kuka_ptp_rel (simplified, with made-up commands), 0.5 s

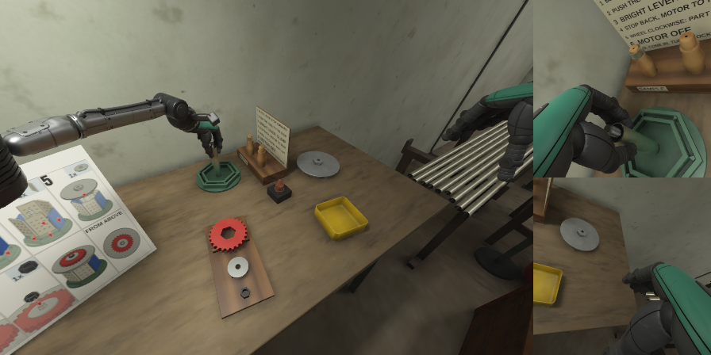R joints 141 94 -107 124 85 -84 31, 410 -356 306, 0 0 -100, 100 0 0, 96, tips 15 -12 123, 21 106 124, 4 106 125, -13 107 122, -28 104 102. L joints 98 32 -105 59 93 -43 11, 697 179 117, 1 -1 -100, -94 33 -1, 17, tips 15 -30 125, 24 -62 125, 5 -63 125, -10 -43 56, -22 -41 51. Torso joints 283. Base. Head 0 36. Camera 125 0 496, 76 0 -66, 0 -100 0

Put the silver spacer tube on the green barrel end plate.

L: PTP_REL {A1 -1.06, A2 -0.30, A3 0.03, A4 -0.43, A5 -0.47, A6 0.85, A7 0.07}
L: GRIP(1.9)
